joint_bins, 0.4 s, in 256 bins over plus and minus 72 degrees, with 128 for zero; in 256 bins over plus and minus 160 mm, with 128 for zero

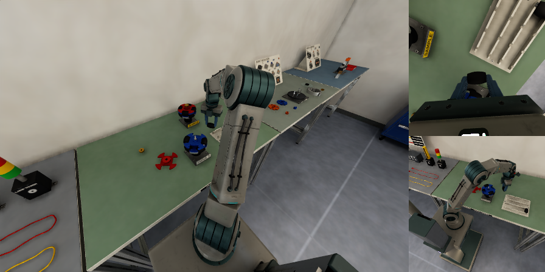R joints 61 28 33 94 -17 62 35, 474 -315 139, 1 -1 -100, -85 -52 0, 43. Torso joints 468. Base. Camera -11 100 634, 58 -44 -69, -60 -80 0

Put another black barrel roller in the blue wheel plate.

125 116 138 142 132 126 122 70 127 128 128 128
